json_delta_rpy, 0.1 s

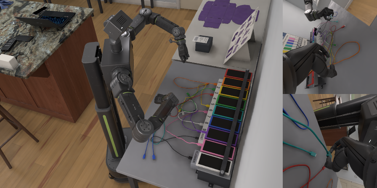R 287 -128 62, 22 53 -82, -93 38 0, 5, tips 13 26 90, 15 50 92, 6 38 53, -9 36 47, -19 35 43. L 473 180 141, 34 -6 -94, 18 98 0, 15, tips 14 -20 91, 14 -59 92, 6 -37 62, -8 -34 56, -17 -33 50. Base. Camera 293 -1317 1370, -7 70 -71, 99 -1 -11

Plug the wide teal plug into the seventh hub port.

{"right": {"position": {"x": 6.1, "y": -2.9, "z": 4.6}, "rotation": {"roll": 0.2, "pitch": -0.2, "yaw": -3.5}, "grip": 0.00, "thumb": {"thumb_x": -0.1, "thumb_y": -2.5, "thumb_z": 1.5}, "index": {"index_x": -0.4, "index_y": 2.0, "index_z": 2.0}}}
